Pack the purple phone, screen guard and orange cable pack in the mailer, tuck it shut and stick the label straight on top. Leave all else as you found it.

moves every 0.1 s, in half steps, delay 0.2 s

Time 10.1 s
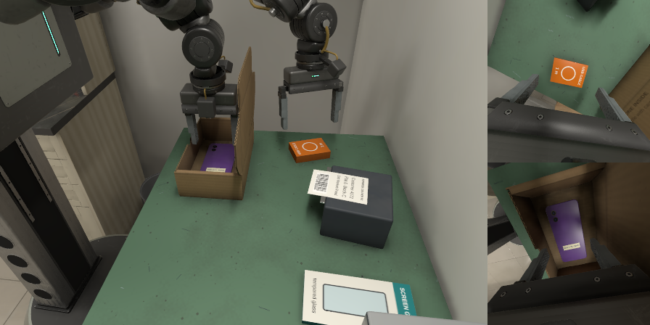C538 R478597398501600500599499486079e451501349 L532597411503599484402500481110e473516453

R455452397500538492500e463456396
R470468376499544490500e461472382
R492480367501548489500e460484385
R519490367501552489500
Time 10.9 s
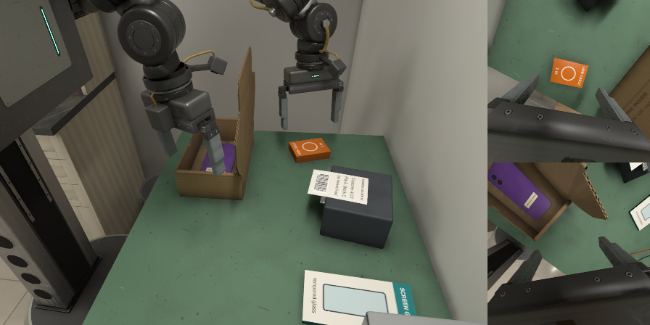C538 R474582356514599497573488433110e436489312 L532597411503599484402500481110e473516453

R597512403509560487500
R603516411509560489500e508534483
R608520420511558488500e519536501
R612522427511554488500
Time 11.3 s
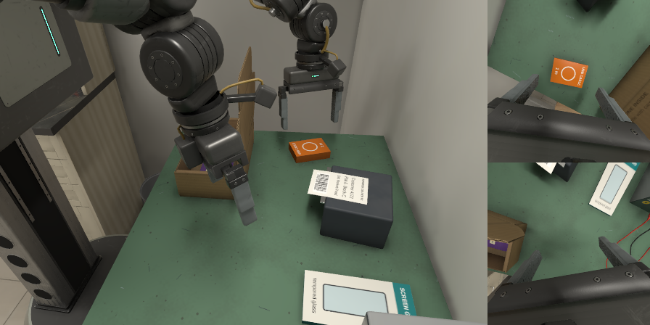C538 R492584336521598496539488409110e434495301 L532597411503599484402500481110e473516453

R616528433511552488500
R614536440509548489500
R608542448510542491500
R585544464506530492500
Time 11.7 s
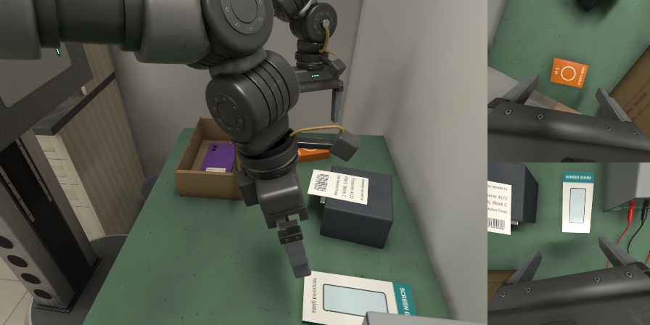C538 R514589321525597495502495400110e439504303 L532597411504599484402500481110e473516453

R559540481504520493500
R531524493
hold
R502502501499500498500
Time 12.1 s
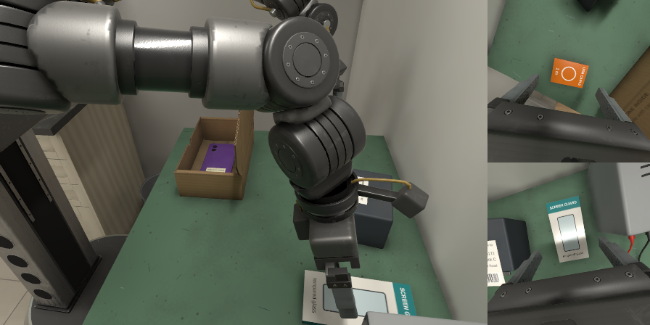C538 R529597313528596495481500402110e448517312 L532597411503599484402500481110e473516453

hold
R501500502
R504512501
R512536499
